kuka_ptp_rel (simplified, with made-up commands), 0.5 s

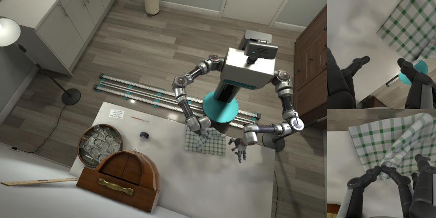R joints 102 37 -101 77 -81 87 126, 622 -223 891, 3 0 -100, -6 100 0, 0, tips 0 -10 146, 23 78 145, 0 6 148, -23 78 145. L joints 86 22 -81 94 82 -88 116, 651 64 862, 13 -13 -98, -71 -71 1, 62, tips 0 46 145, 23 -103 129, 0 -34 147, -23 -102 129. Torso joints 550. Base. Camera 1069 -325 2272, -37 -15 -92, -31 95 -3

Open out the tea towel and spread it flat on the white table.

R: PTP_REL {A1 0.64, A2 4.34, A3 -0.96, A4 0.65, A5 0.68, A6 0.77, A7 -9.72}
R: GRIP(0.2)
L: PTP_REL {A1 -0.89, A2 -6.68, A3 -1.10, A4 -7.11, A5 -1.31, A6 1.01, A7 -0.36}
L: GRIP(44.1)
L: SET_thumb({thumb_x 0.0, thumb_y -3.5, thumb_z 0.3})
L: SET_index({index_x 0.0, index_y 0.0, index_z -1.0})
L: SET_middle({middle_x 0.0, middle_y 1.6, middle_z 0.1})
L: SET_ring({ring_x 0.0, ring_y -0.1, ring_z -0.2})
SET_torso({t1 2.5})
